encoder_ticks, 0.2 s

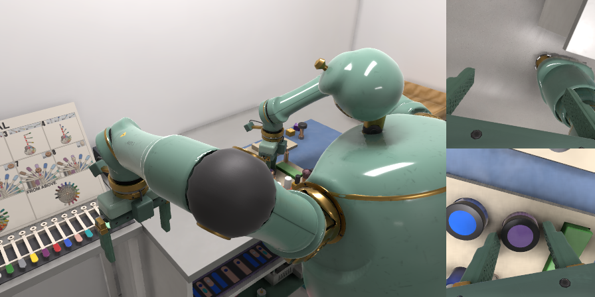R joints 117 31 -109 109 122 -89 77, 485 -112 49, 0 0 -100, 43 -91 0, 55. L joints 37 139 -24 126 156 -85 33, 329 437 217, 0 0 -100, 0 -100 0, 110. Torso joints 202. Base. Camera -184 672 745, 64 -56 -52, -66 -75 0
3379,2396,811,3291,3439,1036,2925,55,2470,3629,1778,3477,3825,1083,2420,110,202,0,0,2048

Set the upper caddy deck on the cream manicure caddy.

3406,2403,817,3270,3483,1013,2918,55,2470,3629,1779,3476,3824,1084,2420,110,202,0,0,2048
